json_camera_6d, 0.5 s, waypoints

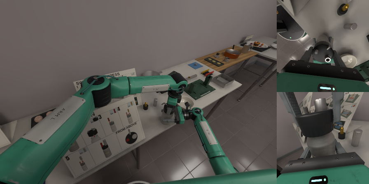R 173 160 746, -99 7 14, 6 -70 71, 69. L 192 99 685, 0 71 71, 32 -67 67, 68. Base. Camera 706, 0 -71 -70
{"right": {"position": [0.173, 0.160, 0.746], "rotation": [-0.148, -0.710, -0.688, 0.056, -0.701, 0.711], "gripper": 0.069}, "left": {"position": [0.192, 0.099, 0.685], "rotation": [-0.946, -0.228, 0.231, 0.325, -0.667, 0.670], "gripper": 0.068}, "base": [0.000, 0.000, 0.000]}

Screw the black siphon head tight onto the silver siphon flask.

{"right": {"position": [0.174, 0.160, 0.746], "rotation": [-0.150, -0.709, -0.689, 0.056, -0.702, 0.710], "gripper": 0.058}, "left": {"position": [0.193, 0.099, 0.685], "rotation": [-0.194, -0.688, 0.699, 0.981, -0.133, 0.141], "gripper": 0.057}, "base": [0.000, 0.000, 0.000]}
